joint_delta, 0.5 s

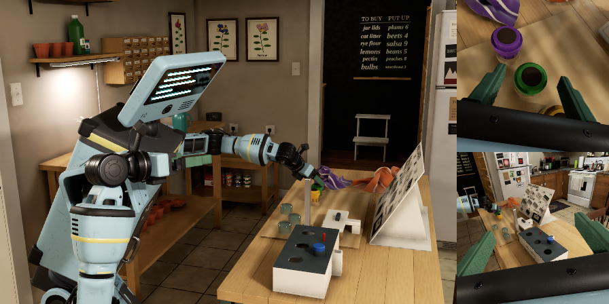R joints 39 54 63 144 -64 78 3, 294 -316 416, 72 69 -7, 69 -71 15, 110. L joints 101 62 -81 80 -139 60 66, 664 557 85, 60 42 -68, 57 -82 -1, 72. Torso joints 408. Base. Camera 475 -1387 703, -8 97 -24, 100 8 -2

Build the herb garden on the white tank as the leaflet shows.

L485484499465493473498500 B500500500
